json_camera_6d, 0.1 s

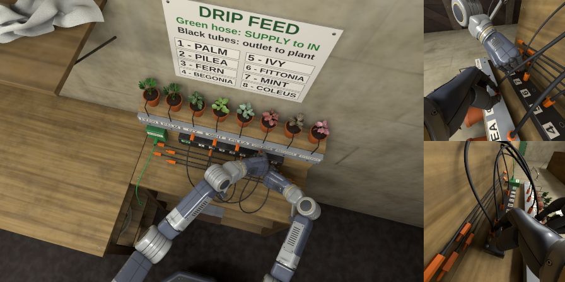R 244 117 1185, 13 -53 84, -99 -15 5, 1, tips 16 36 124, 16 58 125, 7 45 63, -10 43 56, -22 42 51. L 176 56 1089, 25 -50 83, -95 -29 11, 0, tips 17 -37 124, 17 -59 125, 7 -45 63, -10 -43 56, -22 -42 51. Base. Camera 1985, 1 -38 -93
{"right": {"position": [0.244, 0.117, 1.185], "rotation": [-0.096, 0.834, 0.544, -0.988, -0.148, 0.054], "gripper": 0.001, "thumb": [0.016, 0.036, 0.124], "index": [0.016, 0.058, 0.125], "middle": [0.007, 0.045, 0.063], "ring": [-0.010, 0.043, 0.056], "little": [-0.022, 0.042, 0.051]}, "left": {"position": [0.176, 0.056, 1.089], "rotation": [-0.179, 0.815, 0.551, -0.952, -0.285, 0.113], "gripper": 0.000, "thumb": [0.017, -0.037, 0.124], "index": [0.017, -0.059, 0.125], "middle": [0.007, -0.045, 0.063], "ring": [-0.010, -0.043, 0.056], "little": [-0.022, -0.042, 0.051]}, "base": [0.000, 0.000, 0.000]}

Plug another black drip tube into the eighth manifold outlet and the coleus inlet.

{"right": {"position": [0.245, 0.116, 1.185], "rotation": [-0.096, 0.832, 0.546, -0.987, -0.150, 0.056], "gripper": 0.000, "thumb": [0.017, 0.049, 0.119], "index": [0.018, 0.045, 0.121], "middle": [0.006, 0.044, 0.063], "ring": [-0.010, 0.043, 0.056], "little": [-0.021, 0.041, 0.051]}, "left": {"position": [0.175, 0.054, 1.090], "rotation": [-0.177, 0.815, 0.552, -0.953, -0.283, 0.111], "gripper": 0.000, "thumb": [0.019, -0.052, 0.118], "index": [0.019, -0.044, 0.119], "middle": [0.007, -0.045, 0.062], "ring": [-0.010, -0.044, 0.055], "little": [-0.022, -0.042, 0.051]}, "base": [0.000, 0.000, 0.000]}
